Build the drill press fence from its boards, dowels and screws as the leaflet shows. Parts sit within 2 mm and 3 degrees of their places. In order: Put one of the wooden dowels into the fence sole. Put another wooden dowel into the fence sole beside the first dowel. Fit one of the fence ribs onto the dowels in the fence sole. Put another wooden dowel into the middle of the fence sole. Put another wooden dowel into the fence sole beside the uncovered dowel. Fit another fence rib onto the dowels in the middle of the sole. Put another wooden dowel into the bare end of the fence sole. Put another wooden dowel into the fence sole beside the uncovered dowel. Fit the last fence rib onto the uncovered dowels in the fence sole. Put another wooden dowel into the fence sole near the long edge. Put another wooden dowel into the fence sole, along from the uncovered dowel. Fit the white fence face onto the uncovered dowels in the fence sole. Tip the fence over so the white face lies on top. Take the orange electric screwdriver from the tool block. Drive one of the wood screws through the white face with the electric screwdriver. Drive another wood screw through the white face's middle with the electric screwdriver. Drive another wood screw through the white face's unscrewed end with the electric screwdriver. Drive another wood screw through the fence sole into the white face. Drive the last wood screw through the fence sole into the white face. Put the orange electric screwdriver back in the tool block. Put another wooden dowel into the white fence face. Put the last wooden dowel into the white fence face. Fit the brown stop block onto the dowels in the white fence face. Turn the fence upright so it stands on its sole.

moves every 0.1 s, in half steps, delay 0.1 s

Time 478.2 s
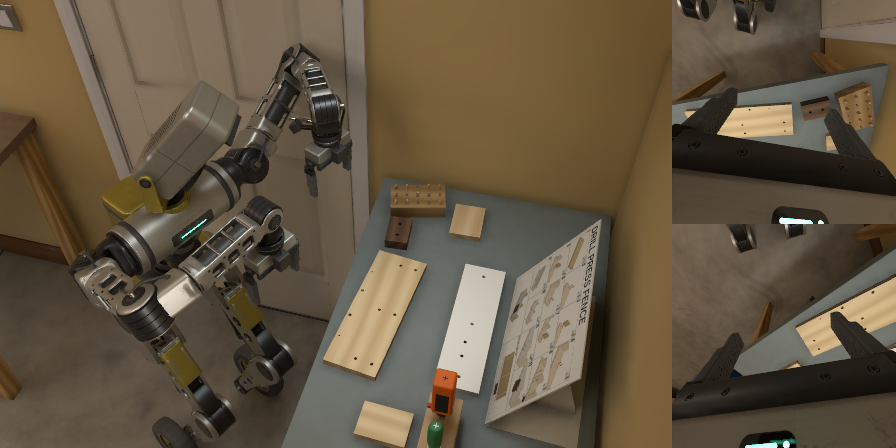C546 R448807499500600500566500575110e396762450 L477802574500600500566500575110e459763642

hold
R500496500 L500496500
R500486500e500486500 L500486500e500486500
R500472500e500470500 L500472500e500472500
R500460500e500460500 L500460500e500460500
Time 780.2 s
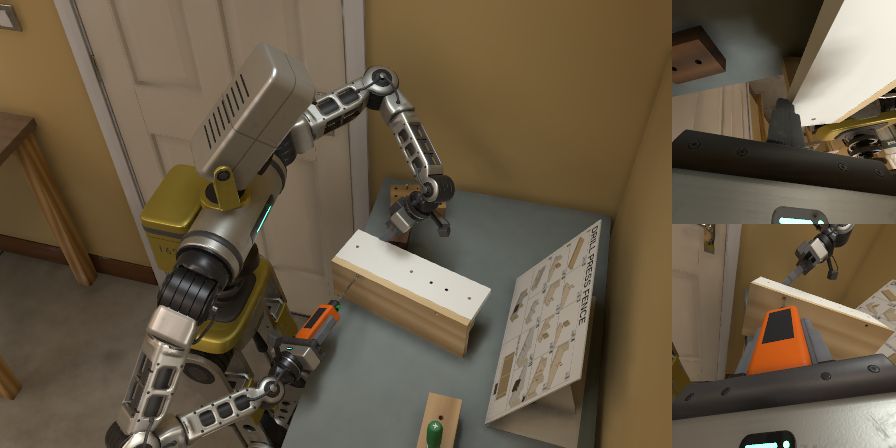C546 R473831494554499584572448454042e385811410 L507830551444583506447470421000e508757606

hold
R512498518
R516498523 L482500470
R517498529 L478500465
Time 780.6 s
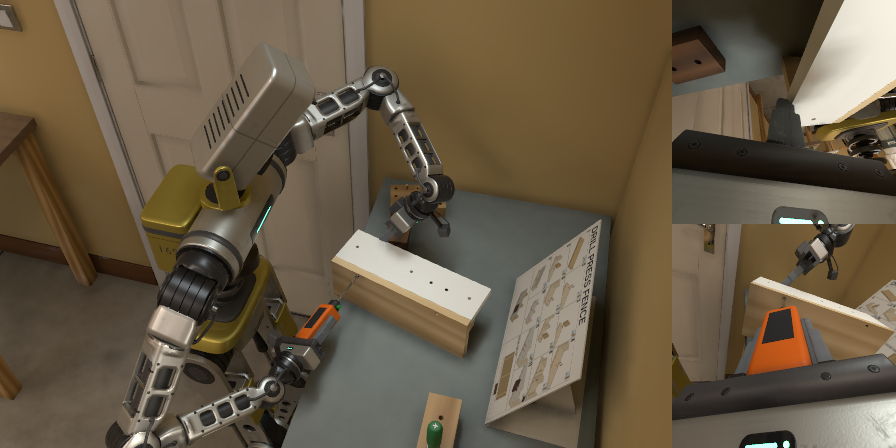C546 R473831494554499584572448454042e385812410 L507830551444583506447470421000e508757606

R518498530
hold
R518498530
hold
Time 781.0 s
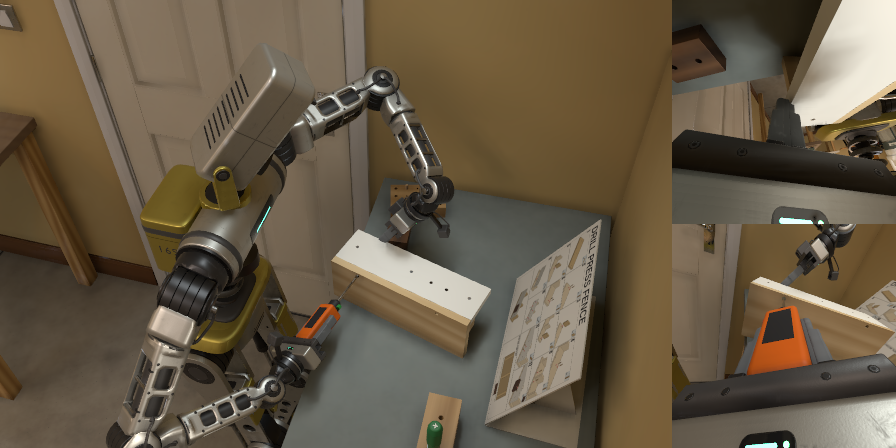C546 R473831495554499584572448454042e386812411 L507830551444583508447472420000e508757605

hold
hold
hold
hold
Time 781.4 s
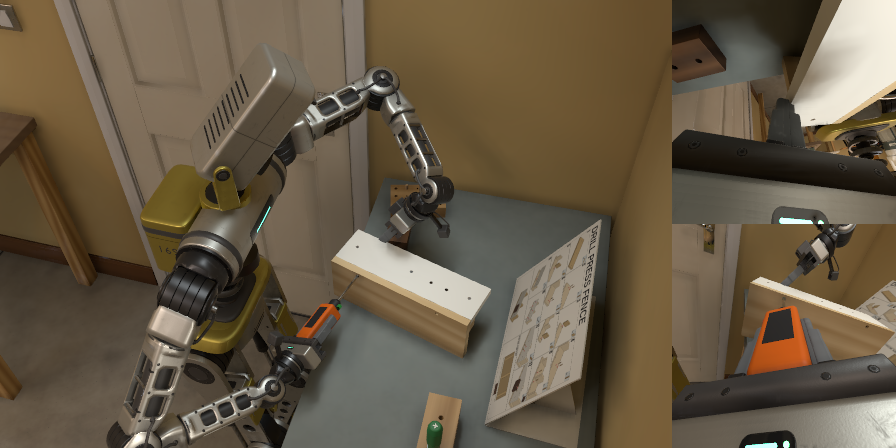C546 R474831495554499584572448454042e386812411 L507830551444583508447472420000e508757605

R518498527
hold
hold
hold
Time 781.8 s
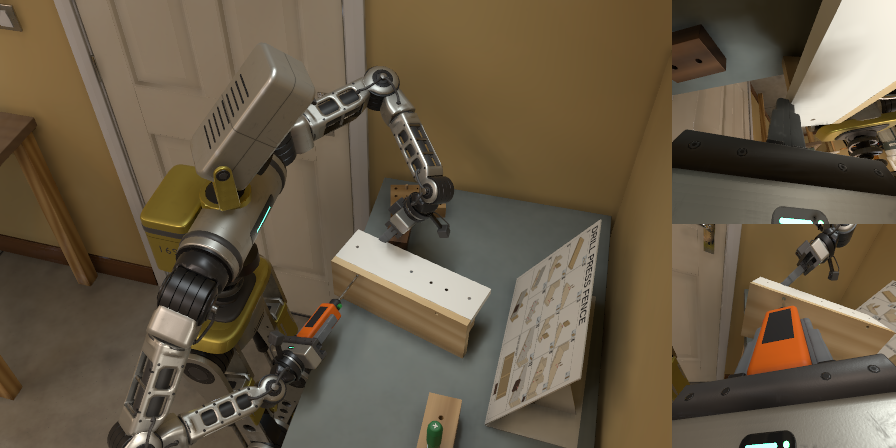C546 R474831495553499584572448454042e386812411 L507830551444583508447472420000e508757606

hold
hold
hold
hold
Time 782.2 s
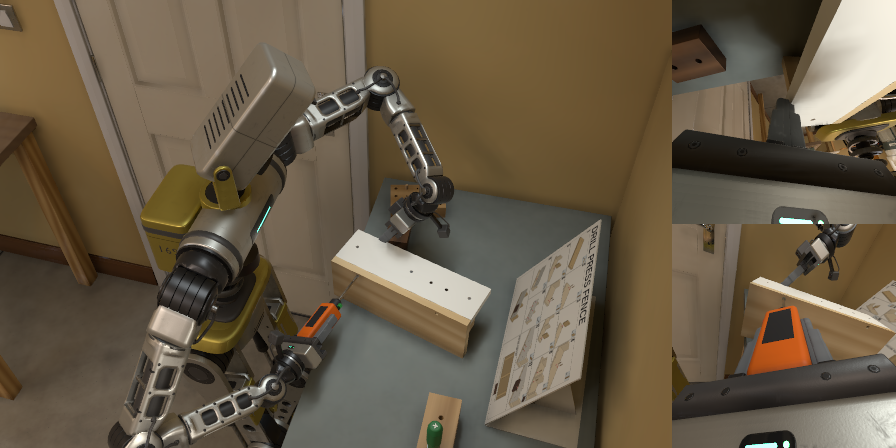C546 R474831495554499584572448454042e386812411 L507830551444583508447472420000e508757606

R516498526
R517498529
R518498530
hold
hold
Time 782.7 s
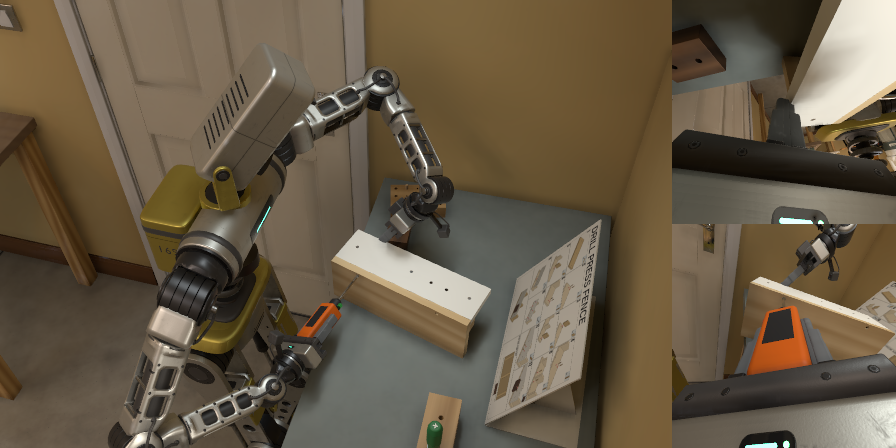C546 R474831495554499584571447454042e386813411 L507830550445583508447472420000e508757606

L481500472
L484500474
hold
R516498526
hold
